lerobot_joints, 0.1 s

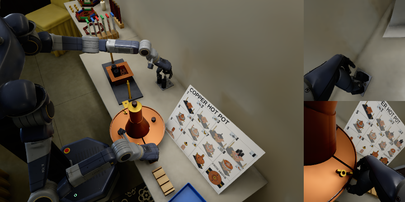R joints 104 45 -104 105 39 -53 8, 426 -354 829, 2 0 -100, 100 0 2, 37, tips 15 11 124, 15 83 126, 7 43 74, -10 40 66, -22 39 60. L joints 8 66 -62 40 49 -52 6, 705 56 878, 0 2 -100, -92 39 1, 31, tips 15 -15 125, 16 -81 127, 6 -42 82, -10 -40 64, -21 -39 59. Torso joints 600. Base. Camera 287 -706 1741, 25 57 -79, 91 -41 -1
{"right_j1.pos": 103.8, "right_j2.pos": 45.5, "right_j3.pos": -103.7, "right_j4.pos": 105.3, "right_j5.pos": 38.7, "right_j6.pos": -53.3, "right_j7.pos": 8.2, "right_grip.pos": 38, "right_thumb_x.pos": 15.3, "right_thumb_y.pos": 11.1, "right_thumb_z.pos": 123.9, "right_index_x.pos": 14.7, "right_index_y.pos": 82.7, "right_index_z.pos": 125.8, "right_middle_x.pos": 6.7, "right_middle_y.pos": 43.3, "right_middle_z.pos": 73.6, "right_ring_x.pos": -9.6, "right_ring_y.pos": 40.1, "right_ring_z.pos": 65.7, "right_little_x.pos": -21.5, "right_little_y.pos": 38.7, "right_little_z.pos": 59.7, "left_j1.pos": 7.6, "left_j2.pos": 65.5, "left_j3.pos": -61.8, "left_j4.pos": 40.4, "left_j5.pos": 49.1, "left_j6.pos": -51.6, "left_j7.pos": 5.6, "left_grip.pos": 33, "left_thumb_x.pos": 14.9, "left_thumb_y.pos": -15.2, "left_thumb_z.pos": 125.4, "left_index_x.pos": 15.9, "left_index_y.pos": -80.5, "left_index_z.pos": 126.7, "left_middle_x.pos": 5.8, "left_middle_y.pos": -42.4, "left_middle_z.pos": 81.8, "left_ring_x.pos": -10.0, "left_ring_y.pos": -40.3, "left_ring_z.pos": 64.4, "left_little_x.pos": -21.4, "left_little_y.pos": -38.8, "left_little_z.pos": 59.0, "t1.pos": 599.8, "forward.pos": 0.0, "left.pos": 0.0, "turn_left.pos": 0.0}

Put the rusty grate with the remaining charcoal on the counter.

{"right_j1.pos": 103.8, "right_j2.pos": 45.5, "right_j3.pos": -103.7, "right_j4.pos": 105.3, "right_j5.pos": 38.7, "right_j6.pos": -53.3, "right_j7.pos": 8.2, "right_grip.pos": 38, "right_thumb_x.pos": 15.2, "right_thumb_y.pos": 11.2, "right_thumb_z.pos": 123.9, "right_index_x.pos": 14.6, "right_index_y.pos": 82.6, "right_index_z.pos": 125.8, "right_middle_x.pos": 6.7, "right_middle_y.pos": 43.3, "right_middle_z.pos": 73.7, "right_ring_x.pos": -9.6, "right_ring_y.pos": 40.1, "right_ring_z.pos": 65.7, "right_little_x.pos": -20.6, "right_little_y.pos": 38.8, "right_little_z.pos": 59.7, "left_j1.pos": 7.6, "left_j2.pos": 65.5, "left_j3.pos": -61.8, "left_j4.pos": 40.4, "left_j5.pos": 49.1, "left_j6.pos": -51.6, "left_j7.pos": 5.6, "left_grip.pos": 91, "left_thumb_x.pos": 14.9, "left_thumb_y.pos": 10.8, "left_thumb_z.pos": 123.4, "left_index_x.pos": 20.9, "left_index_y.pos": -104.5, "left_index_z.pos": 124.7, "left_middle_x.pos": 5.8, "left_middle_y.pos": -97.4, "left_middle_z.pos": 125.8, "left_ring_x.pos": -10.0, "left_ring_y.pos": -40.1, "left_ring_z.pos": 65.9, "left_little_x.pos": -20.9, "left_little_y.pos": -38.8, "left_little_z.pos": 58.7, "t1.pos": 599.8, "forward.pos": -0.1, "left.pos": 0.0, "turn_left.pos": 0.0}
